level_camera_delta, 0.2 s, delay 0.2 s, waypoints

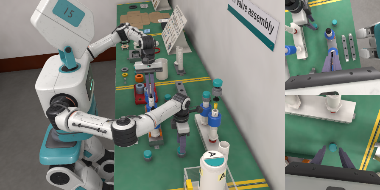R 103 931 898, 0 100 0, 8 0 -100, 56. L -23 771 1108, 1 98 -21, -100 0 -4, 6. Base. Camera 994, -5 57 82, 100 8 0

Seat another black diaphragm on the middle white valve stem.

R500499500 L500493501499500499498
